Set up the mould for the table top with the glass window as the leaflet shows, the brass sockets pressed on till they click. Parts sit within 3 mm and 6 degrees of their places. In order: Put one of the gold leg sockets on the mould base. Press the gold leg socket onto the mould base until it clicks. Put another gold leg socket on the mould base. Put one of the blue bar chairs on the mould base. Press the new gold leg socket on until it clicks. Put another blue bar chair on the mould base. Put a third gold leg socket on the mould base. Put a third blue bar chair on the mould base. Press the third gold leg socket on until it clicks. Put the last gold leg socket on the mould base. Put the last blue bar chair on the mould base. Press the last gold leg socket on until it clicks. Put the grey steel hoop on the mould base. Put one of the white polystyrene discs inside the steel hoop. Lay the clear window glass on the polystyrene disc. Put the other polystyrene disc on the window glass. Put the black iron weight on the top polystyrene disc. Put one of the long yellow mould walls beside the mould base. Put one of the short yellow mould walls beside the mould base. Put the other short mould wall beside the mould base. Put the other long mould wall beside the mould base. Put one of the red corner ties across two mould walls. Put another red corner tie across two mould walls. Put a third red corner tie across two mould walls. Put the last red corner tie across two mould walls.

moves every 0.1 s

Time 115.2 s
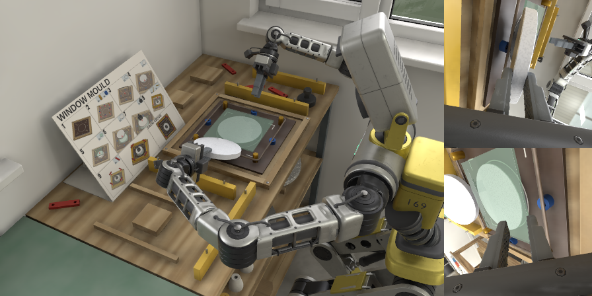C540 R525723588467572439534570563023e610703601 L485724511543538582517408534016e503700408

R503494505 L500490499
L503485507
L509484518501500500500
L515488530
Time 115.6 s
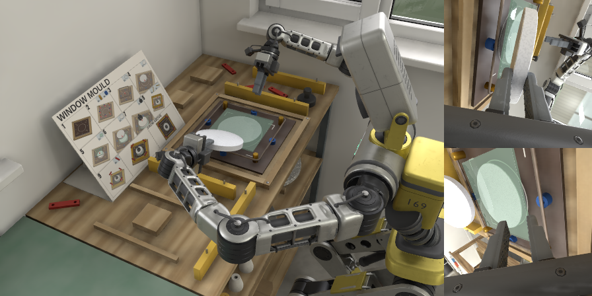C540 R526723588467572439534569564023e610702601 L488718516544537582517407533016e503698410

L520493538501500499500
L522497543502500499500
L522500544
L522503543
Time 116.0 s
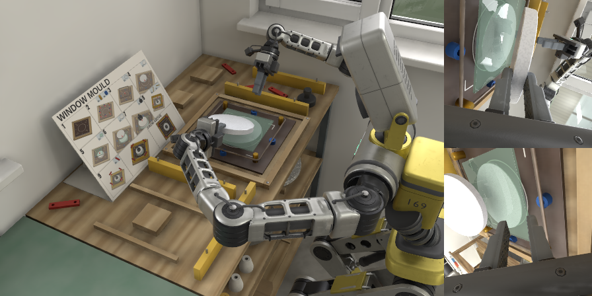C540 R526723588467572439534569564023e610702601 L497717534544536582517407532016e500698420

L521505541501500500500
Re500501500 L518511535502500499500e498503527
Re500497501 L514515527e499506520
L508511515
